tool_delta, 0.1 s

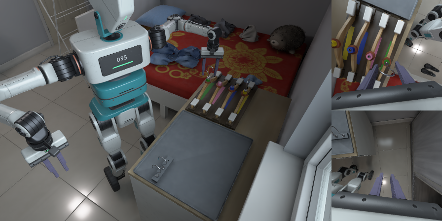R -404 744 442, 0 100 0, -73 0 -68, 26. L 257 832 1168, 0 100 0, -100 0 7, 62. Base. Camera 1772, -1 70 71, 100 2 0

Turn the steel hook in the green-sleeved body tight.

R500500500 L500500500500500451460 B500500500
